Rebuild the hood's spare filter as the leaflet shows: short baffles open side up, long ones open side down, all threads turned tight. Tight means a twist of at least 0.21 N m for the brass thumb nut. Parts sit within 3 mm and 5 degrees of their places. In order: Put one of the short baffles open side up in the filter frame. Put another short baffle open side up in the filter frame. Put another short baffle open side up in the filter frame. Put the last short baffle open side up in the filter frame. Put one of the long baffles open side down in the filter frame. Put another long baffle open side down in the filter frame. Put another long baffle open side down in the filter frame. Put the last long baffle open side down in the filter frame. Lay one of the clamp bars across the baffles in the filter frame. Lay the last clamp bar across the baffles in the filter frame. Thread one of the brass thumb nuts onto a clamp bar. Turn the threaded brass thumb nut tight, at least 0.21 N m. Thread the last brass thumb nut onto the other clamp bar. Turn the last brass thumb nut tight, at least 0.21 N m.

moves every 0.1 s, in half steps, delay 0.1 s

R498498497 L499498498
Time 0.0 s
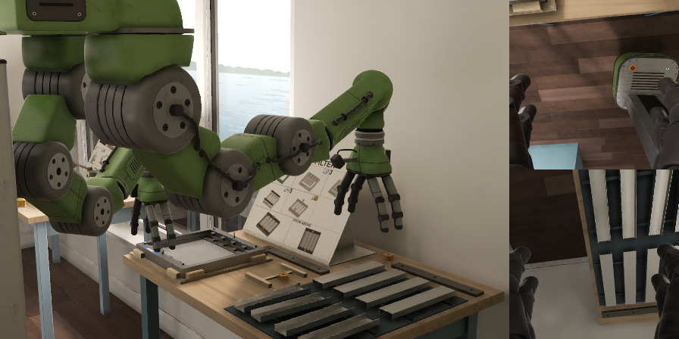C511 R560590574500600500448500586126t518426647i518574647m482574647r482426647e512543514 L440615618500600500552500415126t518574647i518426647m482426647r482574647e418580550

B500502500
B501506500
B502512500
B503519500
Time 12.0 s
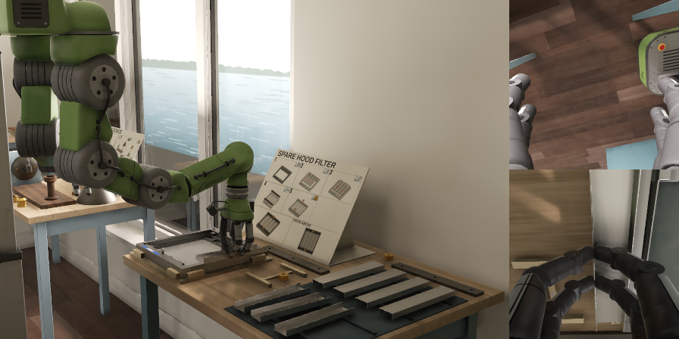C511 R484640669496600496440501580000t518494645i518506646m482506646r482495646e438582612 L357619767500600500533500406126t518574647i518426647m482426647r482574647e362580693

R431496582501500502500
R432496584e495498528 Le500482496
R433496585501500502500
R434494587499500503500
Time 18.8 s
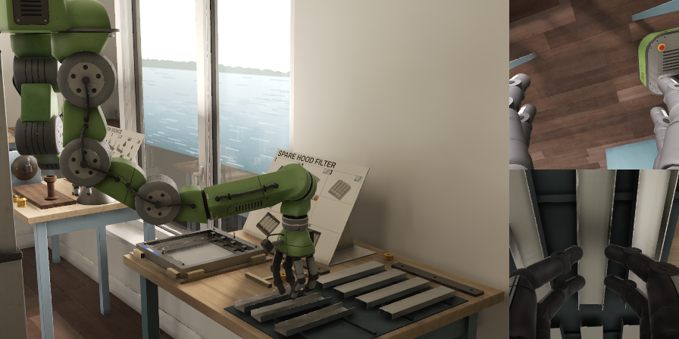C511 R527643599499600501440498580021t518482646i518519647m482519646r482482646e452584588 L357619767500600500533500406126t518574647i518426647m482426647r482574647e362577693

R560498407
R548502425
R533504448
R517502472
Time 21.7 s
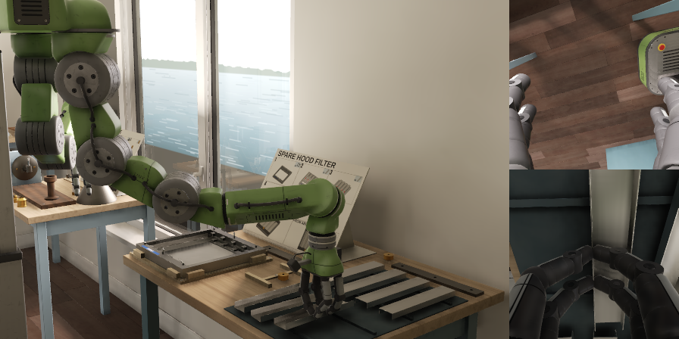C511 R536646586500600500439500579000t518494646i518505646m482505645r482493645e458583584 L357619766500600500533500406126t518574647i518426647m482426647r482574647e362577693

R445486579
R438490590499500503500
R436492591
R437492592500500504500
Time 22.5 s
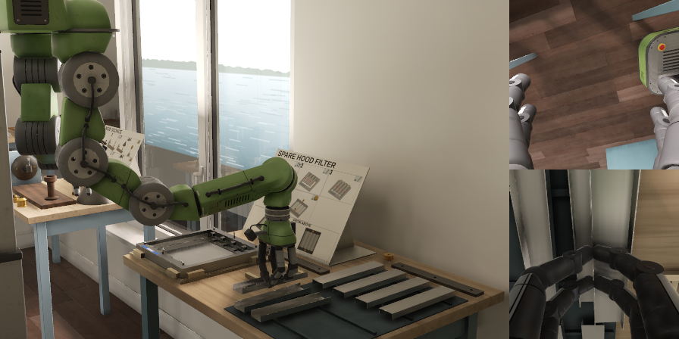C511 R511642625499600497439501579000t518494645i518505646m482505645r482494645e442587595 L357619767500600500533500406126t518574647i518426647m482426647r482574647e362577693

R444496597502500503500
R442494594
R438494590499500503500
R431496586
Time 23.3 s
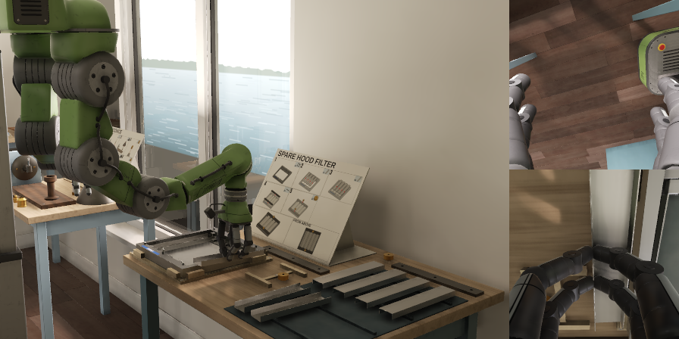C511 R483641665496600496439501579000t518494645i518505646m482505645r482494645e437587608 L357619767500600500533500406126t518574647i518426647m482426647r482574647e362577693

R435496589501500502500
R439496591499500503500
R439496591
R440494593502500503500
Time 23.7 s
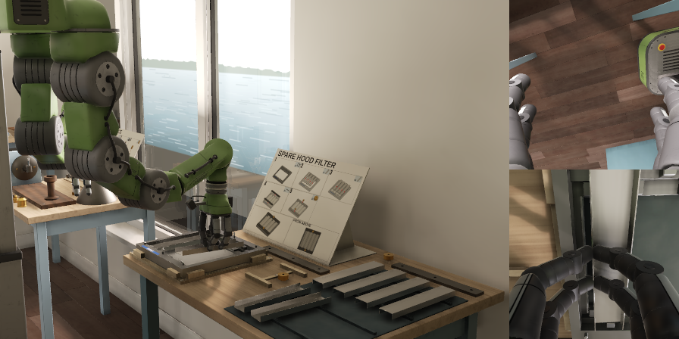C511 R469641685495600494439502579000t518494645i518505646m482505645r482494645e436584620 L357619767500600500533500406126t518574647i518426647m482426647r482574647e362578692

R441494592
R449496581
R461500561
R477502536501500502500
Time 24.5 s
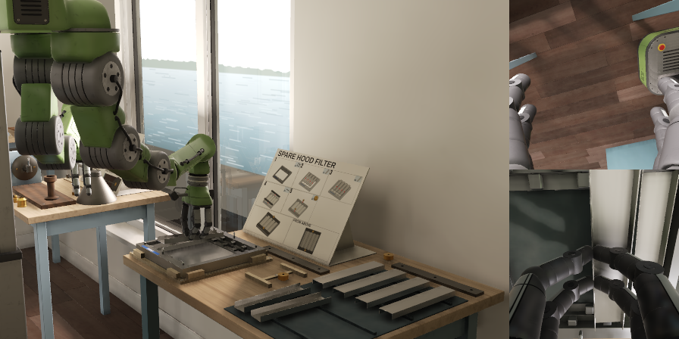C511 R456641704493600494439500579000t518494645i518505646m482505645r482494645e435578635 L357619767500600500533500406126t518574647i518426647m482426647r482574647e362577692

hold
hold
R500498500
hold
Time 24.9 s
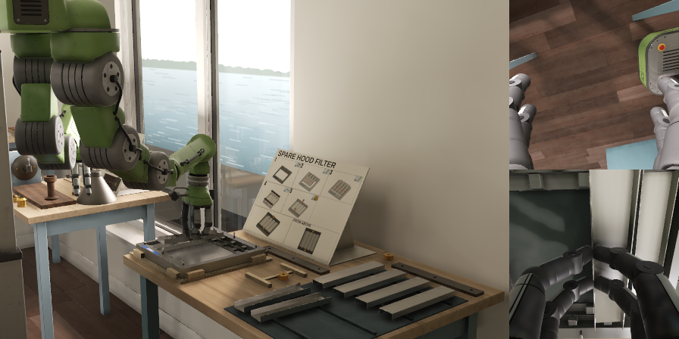C511 R456641704493600495439500579000t518494645i518505646m482505645r482494645e435578635 L357619767500600500533500406126t518574647i518426647m482426647r482574647e362577692

R501498497
hold
hold
R498510497
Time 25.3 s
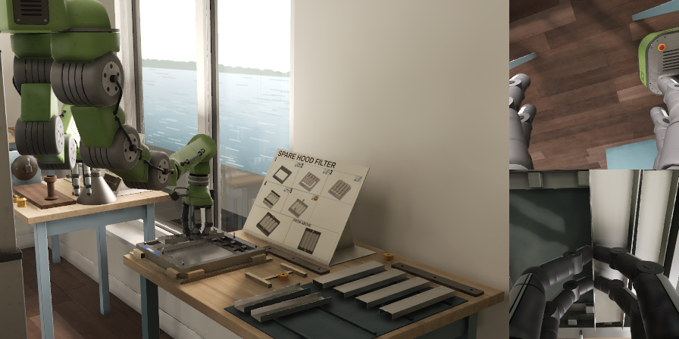C511 R457641704493600495439500579000t518494645i518505646m482505645r482494645e435578635 L357619767500600500533500406126t518574647i518426647m482426647r482574647e362577692

R498524497
R498526497
R498518497
R502508499
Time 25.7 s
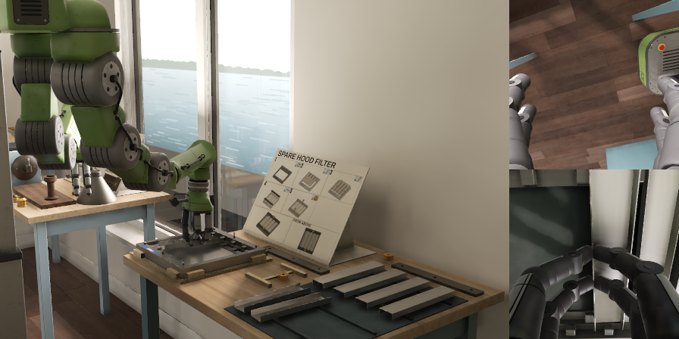C511 R456646704493600494439500579000t518494645i518505646m482505645r482494645e435579635 L357619767500600500533500406126t518574647i518426647m482426647r482574647e362577692

R504502500502500499500
R502504499504500495500
R498508497507500492500
R497510495507500492500
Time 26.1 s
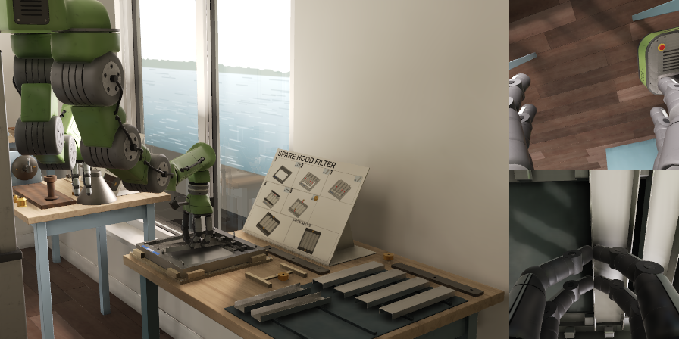C511 R457648705496600497439500579000t518494645i518505646m482505645r482494645e434581633 L357619767500600500533500406126t518574647i518426647m482426647r482574647e362577692

R497508495507500492500
R498504497
R498500497
hold
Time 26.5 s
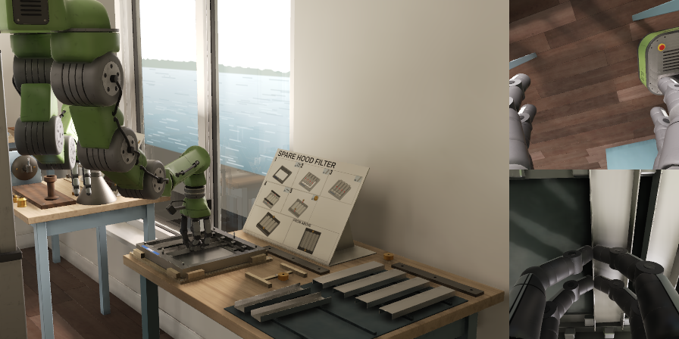C511 R457649704500600500439500579000t518494645i518505646m482505645r482494645e432583631 L357619767500600500533500406126t518574647i518426647m482426647r482574647e362577692

hold
R499500498t500517490i500475485m500476486r500524486
Rt500506497i500491496m500491496r500509496
Rt500499500i500501500m500501500r500499500
Rt500499500m500501500r500499500
R498496497t500499500i500502500m500502500r500499500
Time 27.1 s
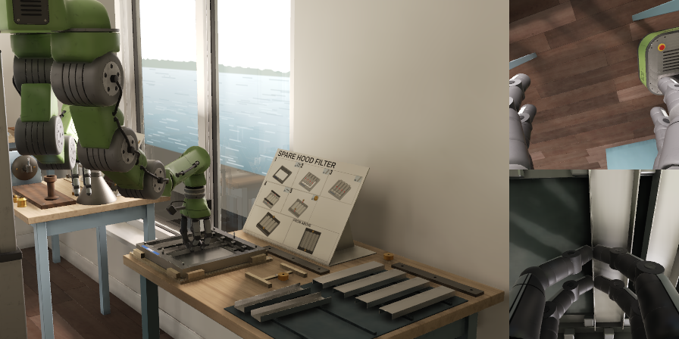C511 R457650705500600500439500579000t518492646i518507646m482507646r482492646e432583631 L357619767500600500533500406126t518574647i518426647m482426647r482574647e362577692

R500494496t500498500i500502500m500502500r500499500
R501492497t500494500i500507500m500506500r500495500
R501488497t500491500i500511500m500510500r500490500
R499480498i500509500r500492500
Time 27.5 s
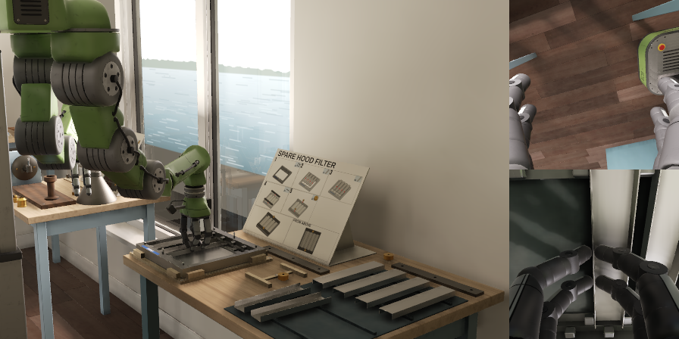C511 R457648705500600500439500579007t518488646i518511646m482510646r482489646e432583631 L357619767500600500533500406126t518574647i518426647m482426647r482574647e362577692

R502474495
R511474478
R525480459500502500500
R539490435
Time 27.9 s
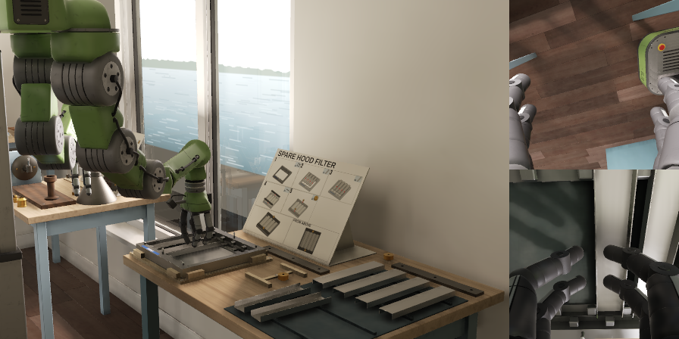C511 R458644702500600500439500579020t518482646i518518646m482518646r482482646e433584627 L357619767500600500533500406126t518574647i518426647m482426647r482574647e362577692

R552496416
R557498409
R559498408500502500500
R559500408
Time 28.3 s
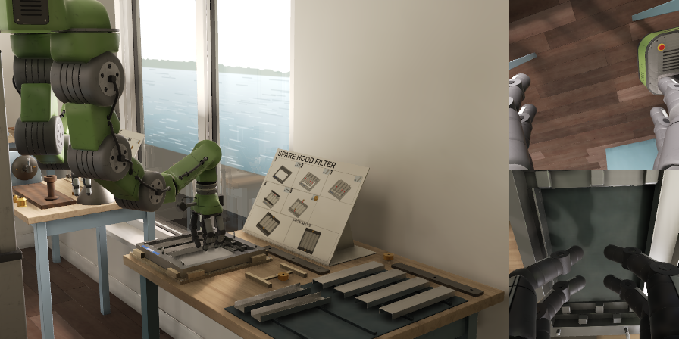C511 R470642685500600501440499580020t518482646i518518646m482518646r482482646e434589614 L357619767500600500533500406126t518574647i518426647m482426647r482574647e362577692

R557500409497502499500
R557500409497502499500
R559500408
R559500408497502499500
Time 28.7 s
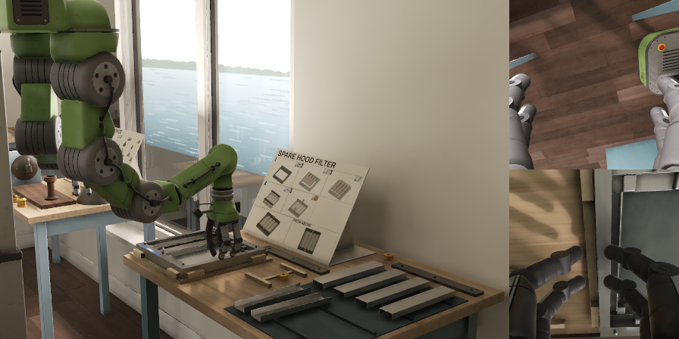C511 R482642665500600501441499581020t518482646i518518646m482518646r482482646e434591604 L357619767500600500533500406126t518574647i518426647m482426647r482574647e362577693

R559500408
R559498408500502500500
R557498409500502500500
R558498411497502499500
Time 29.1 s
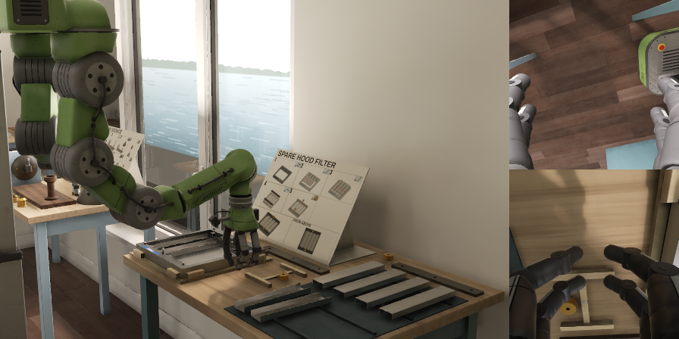C511 R495642646499600501442499582020t518482646i518518646m482518646r482482646e436591597 L357619767500600500533500406126t518574647i518426647m482426647r482574647e362577693

R557500409497502499500
R559500408499502498500
R559500408499502498500
R558498411
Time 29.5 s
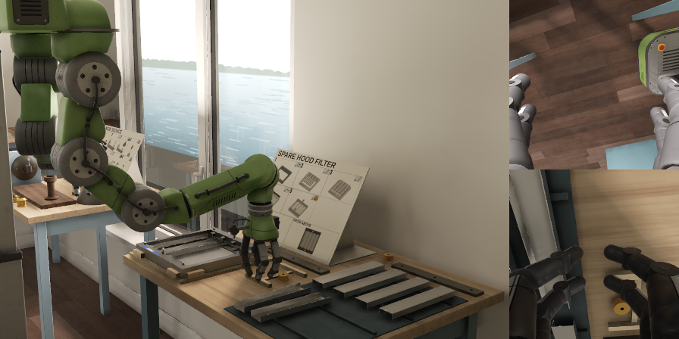C511 R507642627500600501443499582020t518482646i518518646m482518646r482482646e439590593 L357619767500600500533500406126t518574647i518426647m482426647r482574647e362577693

R558498411497502499500
R558498411
R553498414499502498500
R542502431
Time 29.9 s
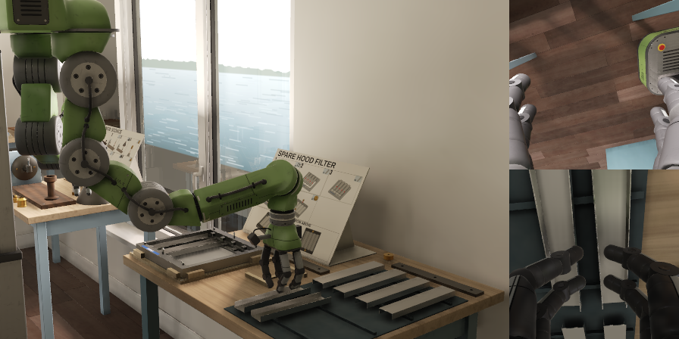C511 R520642608499600500444499583020t518482646i518518646m482518646r482482646e447588589 L357619767500600500533500406126t518574647i518426647m482426647r482574647e362577693

R530506451
R516504475
R502500492
hold
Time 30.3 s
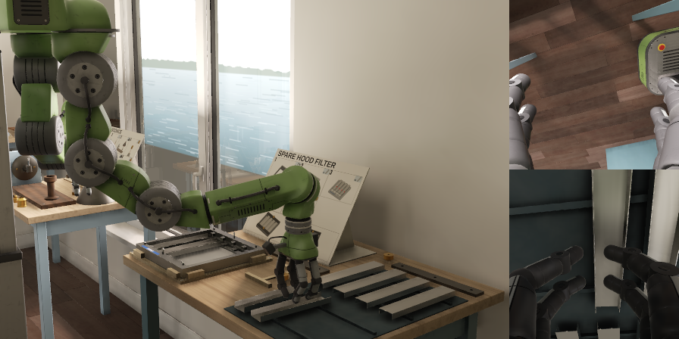C511 R526643599500600500445499583020t518482646i518518646m482518646r482482646e450588588 L357619766500600500533500406126t518574647i518426647m482426647r482574647e362577693

hold
hold
hold
R500514500t500504500i500496500m500496500r500504500
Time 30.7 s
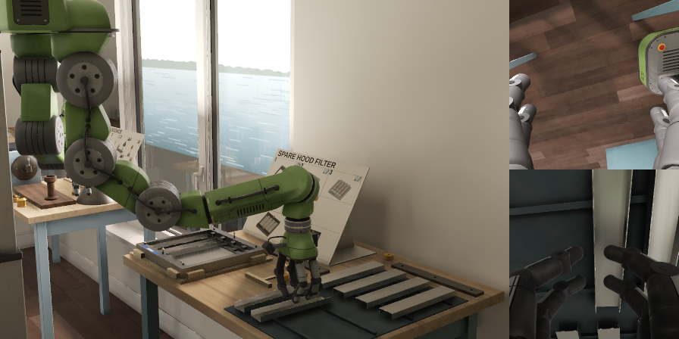C511 R525643599500600500445500583020t518482646i518518646m482518646r482482646e449588588 L357619767500600500533500406126t518574647i518426647m482426647r482574647e362577693

R500530500
R500532500i500496500
R499524498500502500500t500504500i500496500m500496500r500504500
R499516498i500496500m500496500
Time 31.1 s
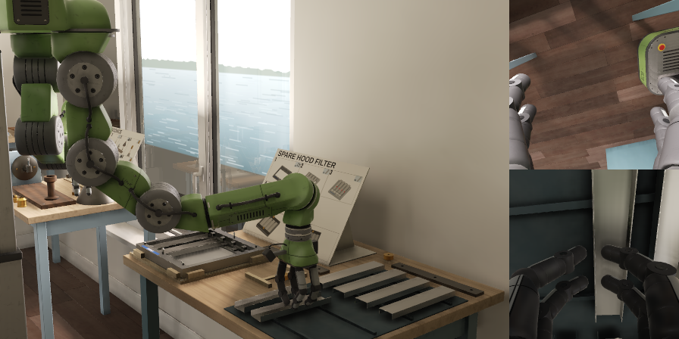C511 R526649599500600500445500584013t518486646i518514646m482514646r482486646e450589588 L357619767500600500533500406126t518574647i518426647m482426647r482574647e362577693

R497508499t500504500i500496500r500504500
R497502499t500504500i500495500m500496500r500504500
Ri500495500m500496500
R499500498t500504500i500495500m500496500r500504500
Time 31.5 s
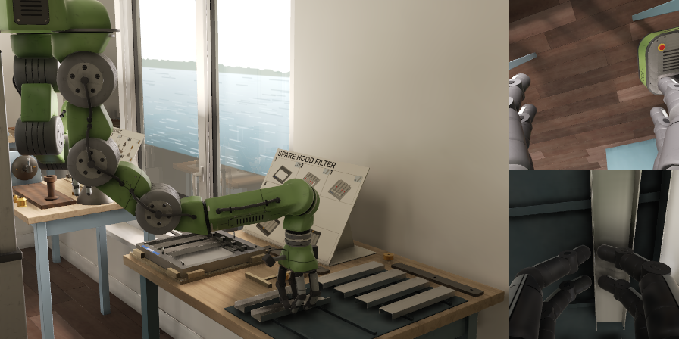C511 R525650599500600500446500584003t518490646i518510646m482510646r482490646e449590588 L357619766500600500533500406126t518574647i518426647m482426647r482574647e362577693

Rt500504500i500495500m500496500r500504500
Ri500501500m500496500
Rt500501500i500498499m500499500r500501500
Rt500509495i500485492m500486493r500513493
R499500498t500517490i500472484m500474484r500525485
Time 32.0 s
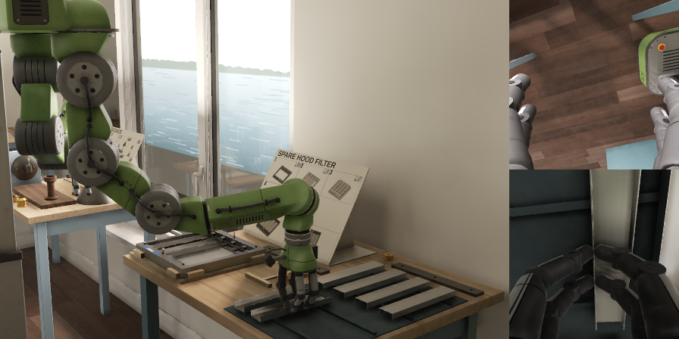C511 R525650599500600500445500584000t518493647i518508647m482508647r482493647e449590588 L357619767500600500533500406126t518574647i518426647m482426647r482574647e362577693

R499496498t500523486i500466478m500467478r500532479
R499484498
R498472501r500530480
R489470517t500521487
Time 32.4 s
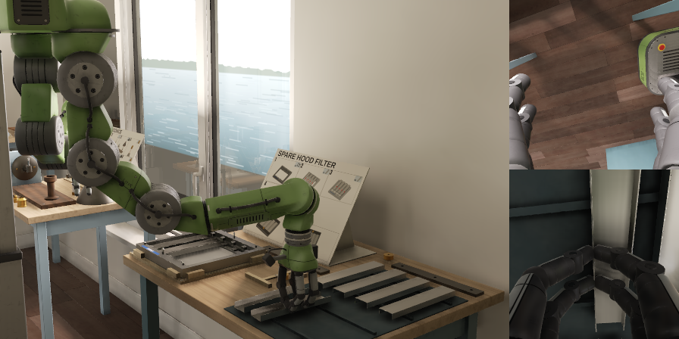C511 R525649599500600500446500584000t518494645i518506646m482506645r482494645e449589588 L357619767500600500533500406126t518574647i518426647m482426647r482574647e362577693

R478476539500498500500m500469480
R466482562499498503500
R456486582499498503500
R449490590499498503500
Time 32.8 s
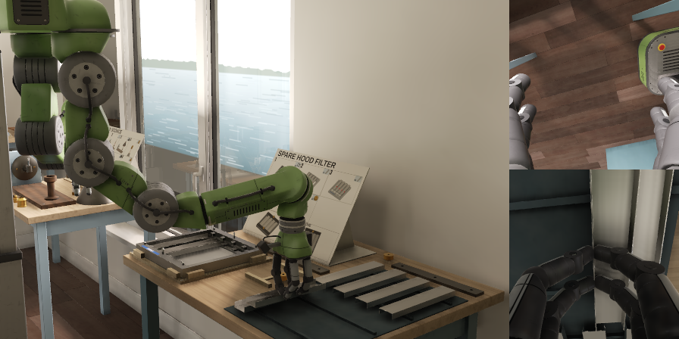C511 R520644610499600499445500583000t518494645i518506646m482506645r482495645e446589591 L357619766500600500533500406126t518574647i518426647m482426647r482574647e362577693

R450490592499498503500
R449492590
R448492588501498502500
R446492587499498503500
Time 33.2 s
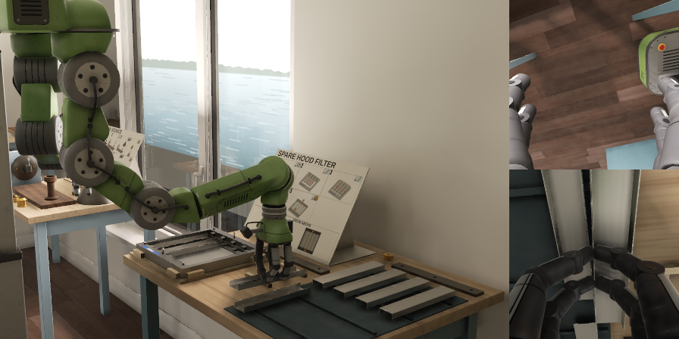C511 R509642630498600498444501583000t518494645i518506646m482506645r482495645e442590597 L357619767500600500533500406126t518574647i518426647m482426647r482574647e362577693

R442492585
R435494580502498503500
R427496575502498503500
R424496570499498503500
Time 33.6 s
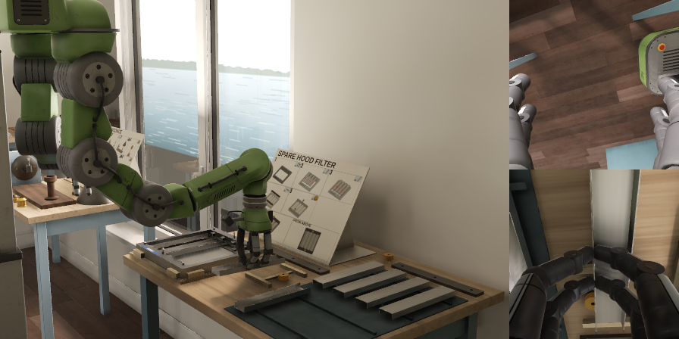C511 R496641648497600497443501582000t518494645i518506646m482506645r482495645e438590602 L357619767500600500533500406126t518574647i518426647m482426647r482574647e362577693

R423494568499498503500
R431494573
R436496579502498503500
R445496586500496504500
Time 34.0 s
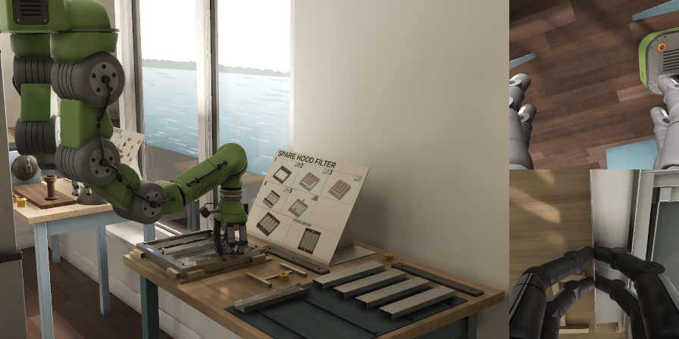C511 R480641664496600496442501581000t518494645i518506646m482506645r482495645e435590608 L357619767500600500533500406126t518574647i518426647m482426647r482574647e362577693

R451496589
R455494592
R456496586502498503500
R466498567
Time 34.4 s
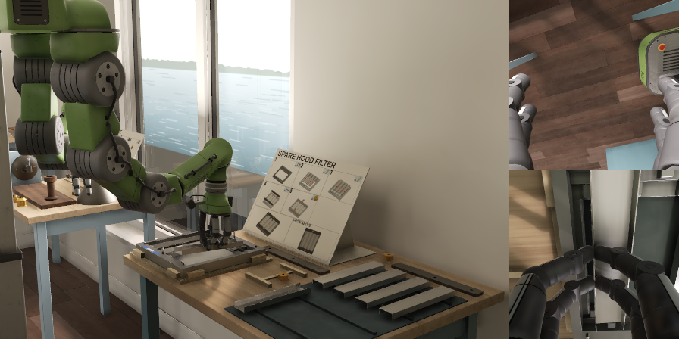C511 R469640684494600494440501580000t518494645i518506646m482506645r482495645e436586622 L357619767500600500533500405126t518574647i518426647m482426647r482574647e362578692

R477502545
R489502522
hold
hold
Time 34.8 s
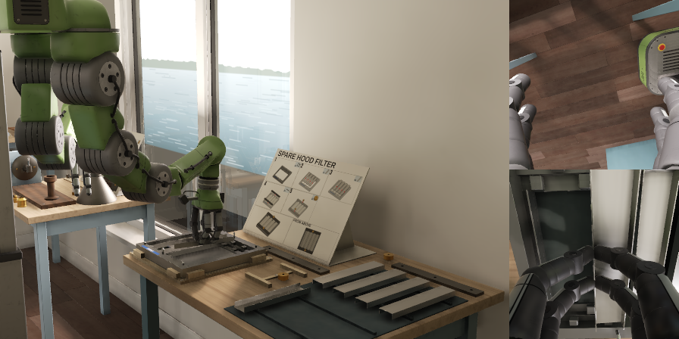C511 R465641693493600495440500580000t518494645i518506646m482506645r482495645e437584626 L357619767500600500533500406126t518574647i518426647m482426647r482574647e362577692

hold
R501512497
R498524497
R498524497500500500500
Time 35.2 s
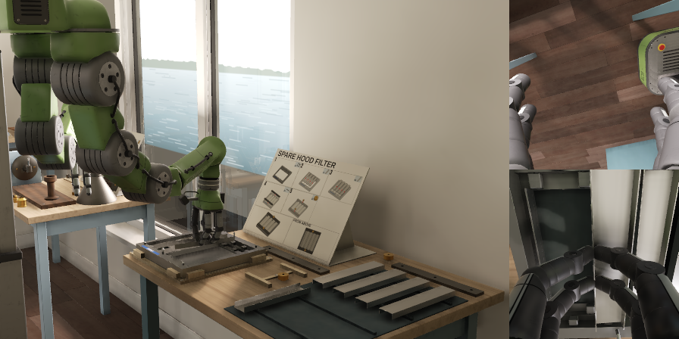C511 R465643693493600495440500580000t518494645i518506646m482506645r482495645e436585626 L357619767500600500533500406126t518574647i518426647m482426647r482574647e362577692

R499518498
R503510498
R504504500
R502504499503500498500
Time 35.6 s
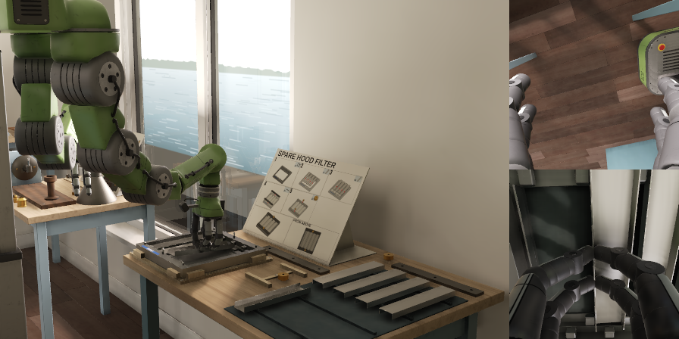C511 R465647693493600495440500580000t518494645i518506646m482506645r482495645e437585626 L357619767500600500533500406126t518574647i518426647m482426647r482574647e362577692

R498506497505500493500
R497508495509500491500
R497508495507500492500
R498504497504500495500
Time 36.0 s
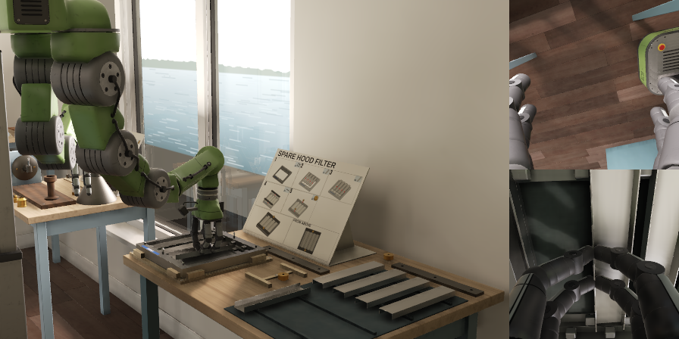C511 R465649693498600499440500580000t518494645i518506646m482506645r482495645e434588623 L357619767500600500533500406126t518574647i518426647m482426647r482574647e362577692

hold
hold
hold
R498500497t500511494i500482491m500483491r500516492
